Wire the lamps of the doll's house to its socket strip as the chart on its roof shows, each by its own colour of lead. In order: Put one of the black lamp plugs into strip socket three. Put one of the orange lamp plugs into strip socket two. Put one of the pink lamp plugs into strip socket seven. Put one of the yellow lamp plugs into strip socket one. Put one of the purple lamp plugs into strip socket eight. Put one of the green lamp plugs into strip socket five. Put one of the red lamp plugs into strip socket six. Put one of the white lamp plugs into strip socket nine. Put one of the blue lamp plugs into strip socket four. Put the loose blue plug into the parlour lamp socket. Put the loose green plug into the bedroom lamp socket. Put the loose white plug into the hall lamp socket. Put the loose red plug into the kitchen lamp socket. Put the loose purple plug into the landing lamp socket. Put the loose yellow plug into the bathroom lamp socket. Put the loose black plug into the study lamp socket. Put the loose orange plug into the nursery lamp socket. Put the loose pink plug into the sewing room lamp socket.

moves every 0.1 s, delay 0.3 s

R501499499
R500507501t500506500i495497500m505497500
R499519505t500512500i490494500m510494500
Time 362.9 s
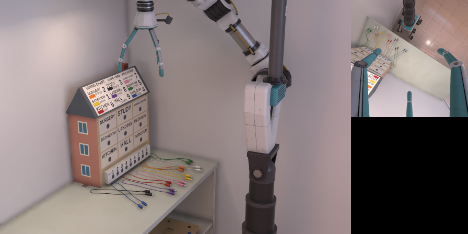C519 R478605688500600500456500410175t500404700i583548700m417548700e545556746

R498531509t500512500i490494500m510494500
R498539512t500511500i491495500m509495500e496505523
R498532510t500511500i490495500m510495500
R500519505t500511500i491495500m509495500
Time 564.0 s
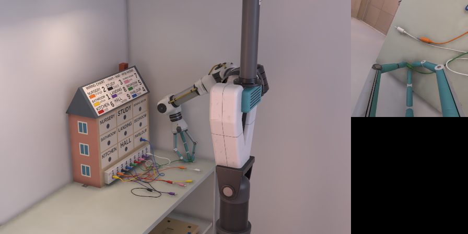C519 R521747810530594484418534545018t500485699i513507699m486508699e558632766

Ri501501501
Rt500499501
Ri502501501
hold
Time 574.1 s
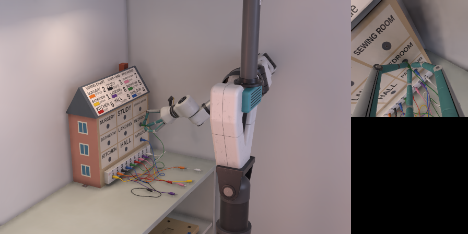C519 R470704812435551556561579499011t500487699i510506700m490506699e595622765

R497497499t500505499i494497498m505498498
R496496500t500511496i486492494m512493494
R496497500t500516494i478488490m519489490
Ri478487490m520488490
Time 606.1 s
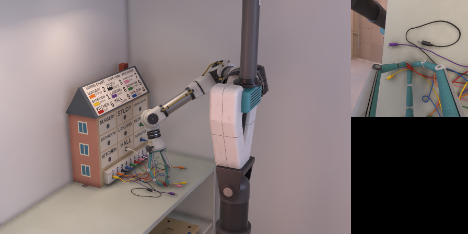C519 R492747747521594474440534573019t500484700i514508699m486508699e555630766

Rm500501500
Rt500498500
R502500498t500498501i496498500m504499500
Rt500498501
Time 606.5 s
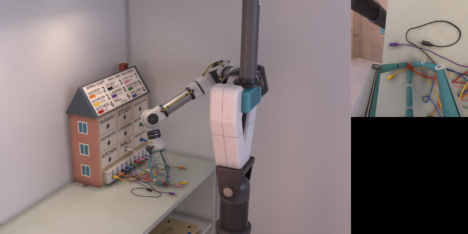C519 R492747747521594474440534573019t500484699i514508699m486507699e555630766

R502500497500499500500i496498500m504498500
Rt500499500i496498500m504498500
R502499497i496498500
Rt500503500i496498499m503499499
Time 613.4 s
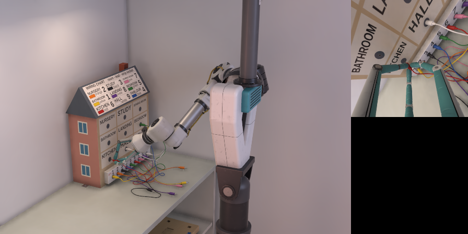C519 R439723754432564536557577471007t500490697i509503699m491503699e557633766

R495498502
R497499500
R500499499
hold
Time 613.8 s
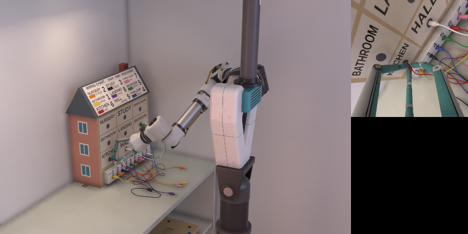C519 R437723755432564536557577471006t500490696i509504699m491504699e556632766

hold
R502499498501500502500t500507498i484492494m517492493
R503500497502501504500t500502499i495497498m506497498
R506502496504501507500t500499500i500501500m499500500
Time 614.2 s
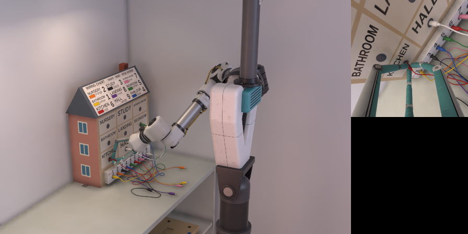C519 R437723755432564536557577471006t500491696i508504699m491504699e556633766

R507502495505501509500t500499500i501501500m499501500
R507502495504501508500t500499500i501501500m499501500
hold
hold
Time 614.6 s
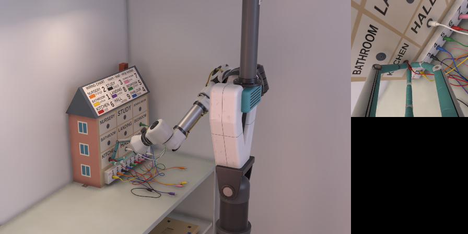C519 R437724755429559538552581473010t500489697i510504700m490504699e557635765

hold
hold
R501499498t500496503i497500500m502500500
Rt500499503i495498500m504499500
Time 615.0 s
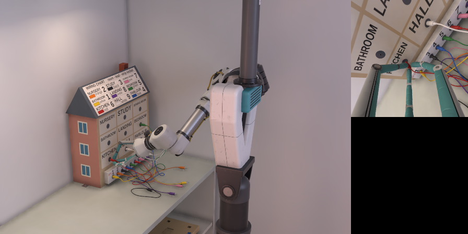C519 R438724754426554540548584474011t500488697i511505700m489505699e558638765

R501499498i495498500
Rt500505500i495498500m504498500
R500498499t500502499i497499499m502499499
R499497499t500508497i490494495m509495496
R498497500t500513495i483489491m517490492
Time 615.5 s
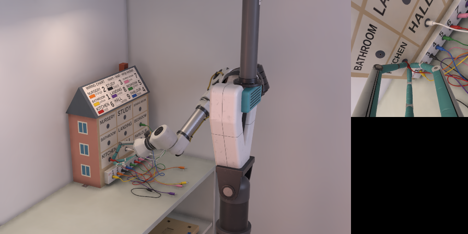C519 R439724754426554540548584474008t500486700i507504700m492504700e558638765

R497497500t500516494i479487489m521488490
R497497500t500516494i480488490
R497498500
hold
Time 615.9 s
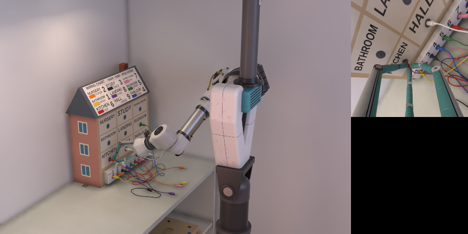C519 R438724754426554540548584474004t500488699i505504699m494504699e558638765

hold
R498499501
R498499502
R496498503
R494498504
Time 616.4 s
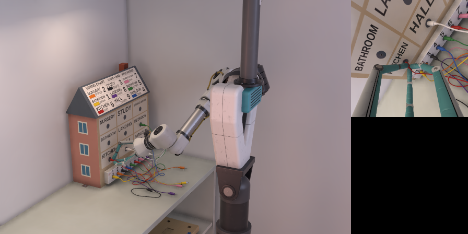C519 R438723754426554540548584474004t500490698i505505699m494504699e558638765

R493497504
R492497504
R492497504
R492497503
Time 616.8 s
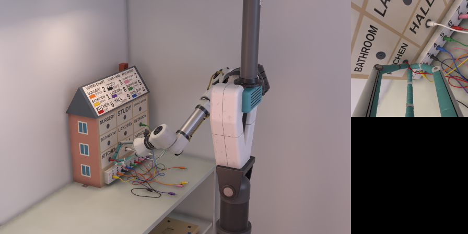C519 R438724755426554540548584474004t500490698i505505699m494505699e558638765

R496499500
R500498498
R501499498
hold
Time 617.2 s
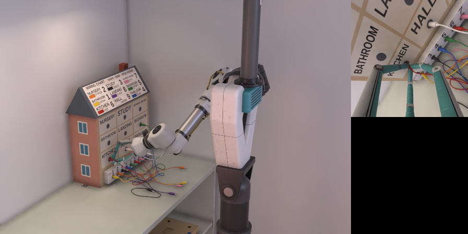C519 R437723756426555540548584474004t500491698i505506699m494506699e557638765

hold
Rt500513495m519487490
Rt500509497i487491494m513491494
Rt500501500i499498498m501498498
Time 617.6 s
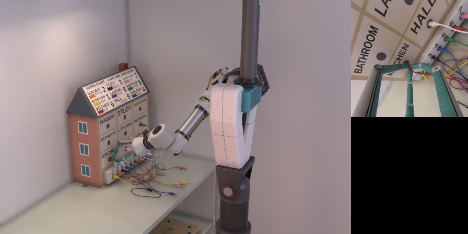C519 R437723755426554540548584474004t500490698i505505699m494505699e557638765

Rt500495501i507503500m493502500
Rt500494502i508503501m492503501
Rt500494501i508503501m492503501
R501498498t500498501i503501501m497502501
R508497494
R517495490t500501500m501500500
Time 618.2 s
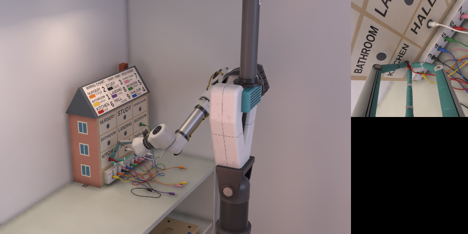C519 R437723756426554540548584474017t500485700i512507699m487507699e557638765

R530494483499500500500e518495503
R539493478497502500500
R542494475487508500500
R540495476476516499500
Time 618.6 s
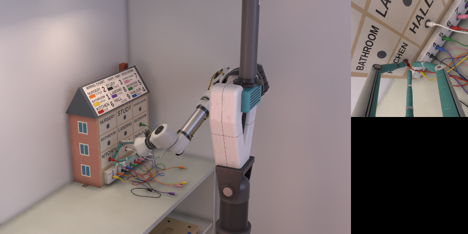C519 R440723754426554540548584474020t500484700i514508700m486509700e559638765

R533496480468524499500
R527497483464528498500
R522498486464532497500
R521499487465534496500
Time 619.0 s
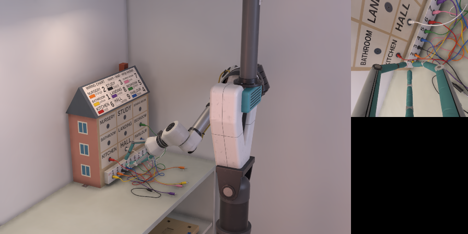C519 R455721746431562538543577453020t500484700i514508700m486509700e567636766

R520500486467536495500e502491502
R520501486469538495500e499491502
R520501488471540493500
R520502488473541492500
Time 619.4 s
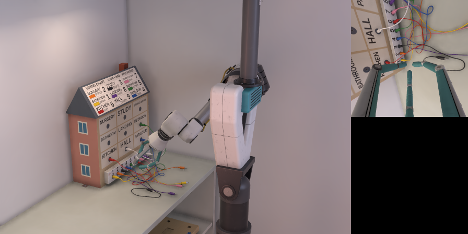C519 R464723740447579531518546413020t500484700i514508700m486509700e572634766

R519502488475542491500
R518504488478543490500
R517505489480545488500
R517506490483545487500
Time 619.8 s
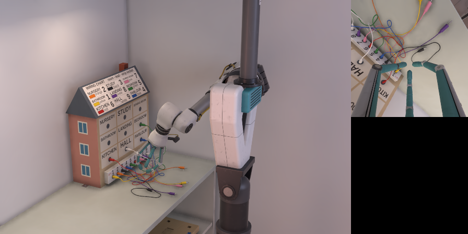C519 R472724736466592521473512404020t500484700i514508700m486509700e570632767

R516506491485546486500e484499499
R516507491488547485500
R514507493491547484500
R513508493493547482500
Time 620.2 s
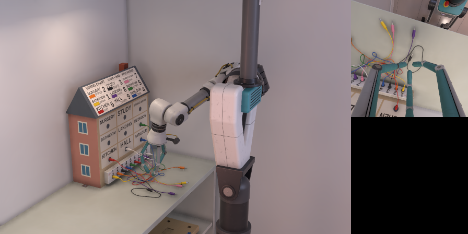C519 R480727732488599511427498431020t500484700i514508700m486509700e566632767

R513510494496547481500
R513511494498546480500e478507495
R513513495501540481500e480507495
R512513496502532484500e485506496
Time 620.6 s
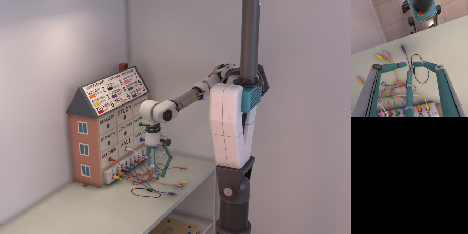C519 R486730729511599499402511483020t500484700i514508700m486509700e559633766

R512515497502520490500
R511515499501510495500
R508511499
R505506500
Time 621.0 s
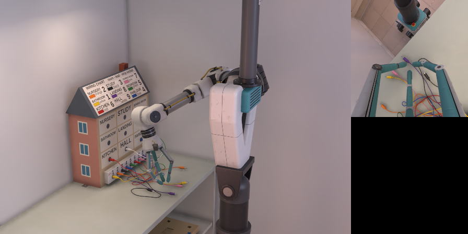C519 R492735727530595489409532528020t500484700i514508700m486509700e552636764

R502502499
hold
hold
hold
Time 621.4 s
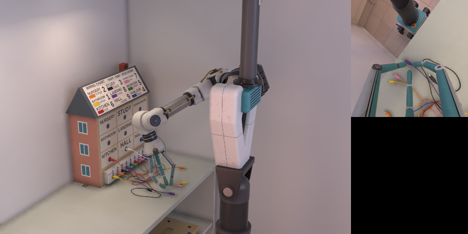C519 R494739727532594488412534533020t500484700i514508700m486509700e552638764

R500499499
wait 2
R505508498500501499500
R509516497
R510520497
R508517497
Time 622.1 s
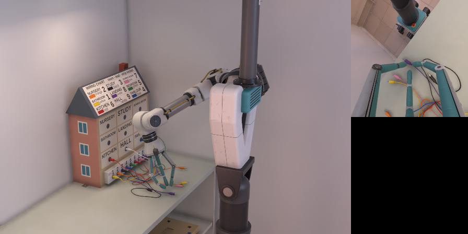C519 R494739727532594488412534533020t500484700i514508700m486509700e552638764

R505512497
R503507498
R502503498
R503501498
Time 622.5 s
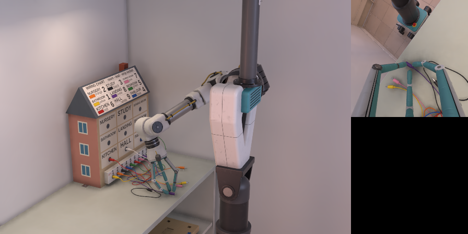C519 R497746726533594488412535533020t500484700i514508700m486509700e553640763

R504500498i500501500
R505500498
hold
Rm500499500
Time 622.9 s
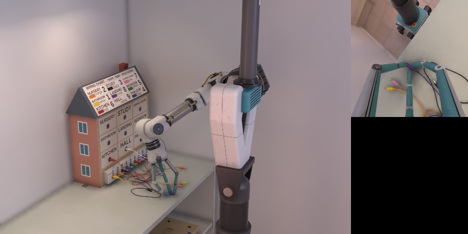C519 R498747726532594488412534534019t500484700i514508700m486508699e553641763

hold
hold
R502500497500496500500i497498500m503498500
R502500497500493500500i496497500m504498500
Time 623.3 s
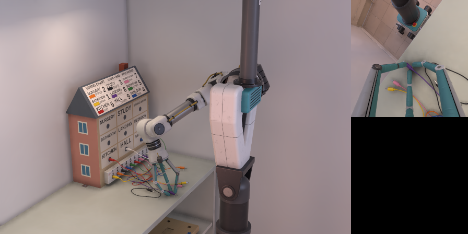C519 R499747726532594488412534534019t500484700i513508699m486508699e554641763

R502500496i496497500m504498500
Ri496498500m504498500
R502500498i495498500m500501500
Rt500504499i495498498m505498498
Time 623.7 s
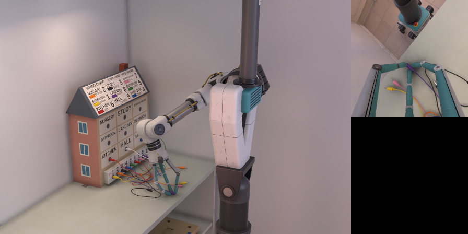C519 R499747726533594489411535529014t500484699i511506700m489506700e553641763

R503499498t500508498i491495496m510495496
R503497498t500509497i490494495m512493495
R502493498t500509497i488493495m513492495
R502490498t500509497i486492494m514492494
